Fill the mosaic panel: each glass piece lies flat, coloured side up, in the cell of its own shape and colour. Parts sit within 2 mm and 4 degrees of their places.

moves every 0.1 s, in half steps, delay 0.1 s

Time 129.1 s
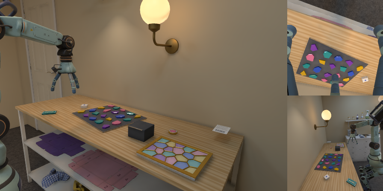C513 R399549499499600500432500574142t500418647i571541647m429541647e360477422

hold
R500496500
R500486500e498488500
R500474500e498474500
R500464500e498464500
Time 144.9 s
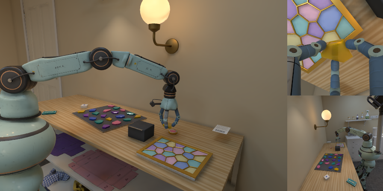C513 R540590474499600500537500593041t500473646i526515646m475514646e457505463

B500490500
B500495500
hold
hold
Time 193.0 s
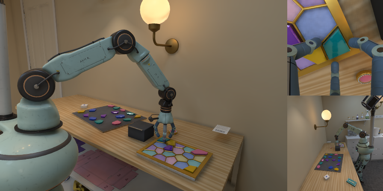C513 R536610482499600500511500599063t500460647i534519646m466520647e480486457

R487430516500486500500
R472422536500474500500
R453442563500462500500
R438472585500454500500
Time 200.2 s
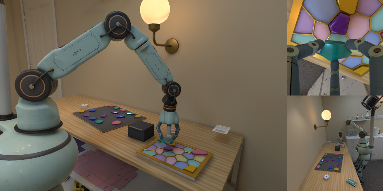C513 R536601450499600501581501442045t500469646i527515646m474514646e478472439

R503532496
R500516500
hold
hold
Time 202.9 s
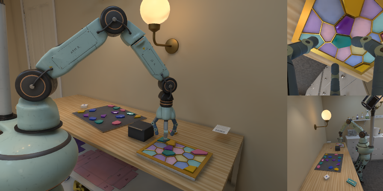C513 R528593457500600501585500447069t500457646i536521646m463521646e469464443

R410498583500484502500
R410500583500484502500
R410500583502484502500
R408500581502484502500
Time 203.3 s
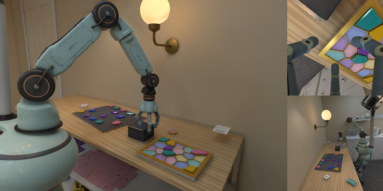C513 R510592473500600500590500457069t500457646i536521646m463521646e462460451

R408500583500482500500
R410500583500482500500
R410500583502484502500
R410500581502484502500
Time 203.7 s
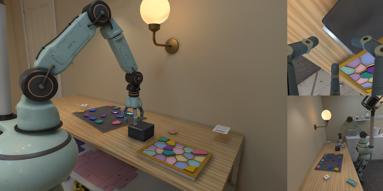C513 R490592492500600500595500469069t500457646i536521646m463521646e451458461

R412500581502484502500
R410500583502484502500
R408500583500484500500
R410500583500484500500
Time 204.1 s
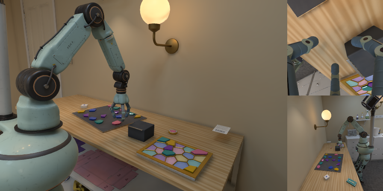C513 R467592512500600500598500482069t500457646i536521646m463521646e438458472

R410500583502482502500
R410500583502482502500
R410500583502484502500
R408500583502484502500
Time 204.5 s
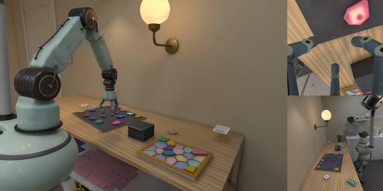C513 R450592528500600500600500494069t500457646i536521646m463521646e431460479

R410500583500484500500
R410502583500484500500
R410506581502486502500
R415520578502490502500
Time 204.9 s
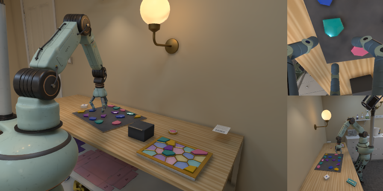C513 R427593548500600499600500508069t500457646i536521646m463521646e418468490

R427538567502494500500
R452554545502496500500
R476560523
R495548507
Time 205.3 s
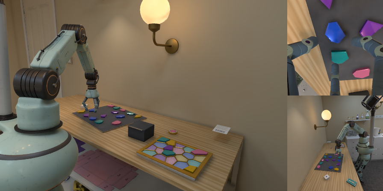C513 R413602561500600499599501512069t500457646i536521646m463521646e412479499

R500532500
R500514500
hold
hold
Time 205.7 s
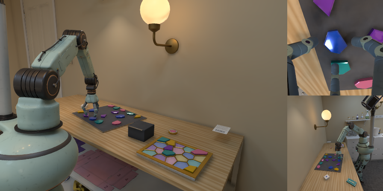C513 R413608561499600500599501512069t500457646i536521646m463521646e412482501

hold
R500510498t500504500i496498500m504498500
R501520496
R501524496m504498500
R500522498t500504500i496498500m504497500
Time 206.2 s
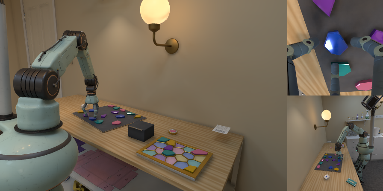C513 R413610561499600500599501512064t500460646i534520646m465520647e412483502

R500522500t500504500i496498500m504497500
R500518500i496498500m504497500
R500510500t500504500i496498500m504498500
Rt500504500i496498500m504498500
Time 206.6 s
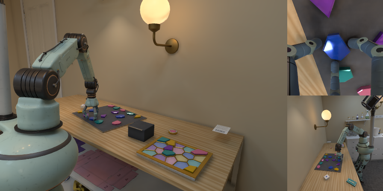C513 R413615560499600500599501512053t500465646i529517646m470517647e412486503

Ri496498500m504498500
Rt500504500i496498500m504498500
Ri496497500m504498500
Rt500501501i501500500m500501500
Rt500502499i496497498m505498498
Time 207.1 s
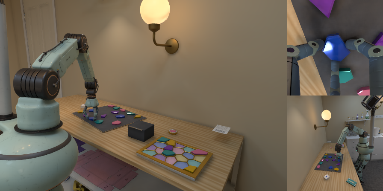C513 R413615560499600500599501512045t500469646i526515647m473515647e412486503

Rt500505498i492495497m509495497
Rt500508497i488493495m512493495
Ri488494496m511493496
R500496500m510494496
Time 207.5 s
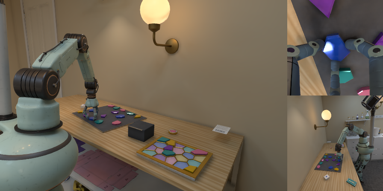C513 R413615560499600500599501512043t500469646i526514646m475514646e412486503

R500478500
R502456500
R507426495500496500500
R516406486500488500500
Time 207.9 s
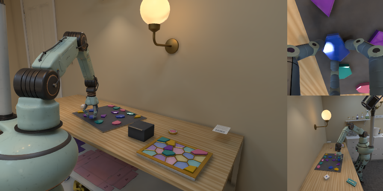C513 R413608560499600500599501512043t500469646i525514646m475514646e412479500

R546418463498476500500
R578446440498466500500
R594474428498456500500
R601492423500450500500
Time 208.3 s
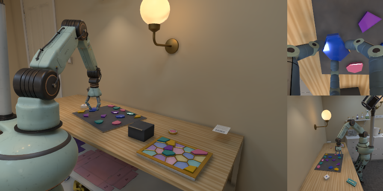C513 R425593551499600500594501533043t500469646i525514646m475514646e420467489

R599500423500450500500
R599502423498448500500
R601500423498448500500
R604500421498448500500
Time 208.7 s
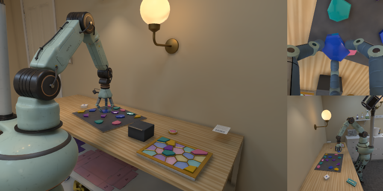C513 R447593534499600500575501567043t500469646i525514646m475514646e431462480

R601500423500448498500
R601502423500448498500
R602500421498448498500
R604500421498448498500
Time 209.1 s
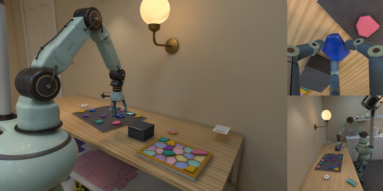C513 R467593519499600500548500588043t500469646i525514646m475514646e440460474

R601500423498448500500i489495497m511496497
R601500423498448500500
R601500423500448498500
R599500423500448498500
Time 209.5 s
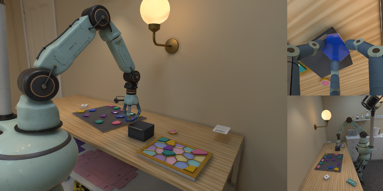C513 R490593501499600500510500600043t500470646i525515646m475514646e452461465

R604500421498448498500
R603502423498448498500
R603500423498448498500
R601500423498448500500
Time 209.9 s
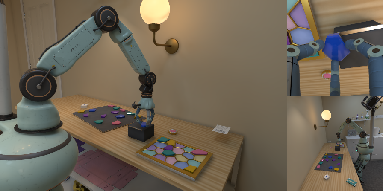C513 R512593484499600500471500596043t500470646i525515647m475514646e463464456

R601500423500448500500
R601500423500448498500
R602500421500450498500
R599504425500456498500
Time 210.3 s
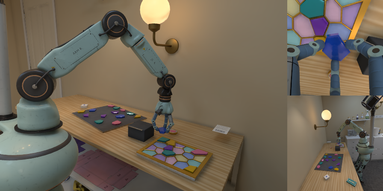C513 R535593467499600500436499577043t500470646i525515647m475514646e474471447

R597514426500468498500
R592528432498480498500
R567544450498490498500
R541554470
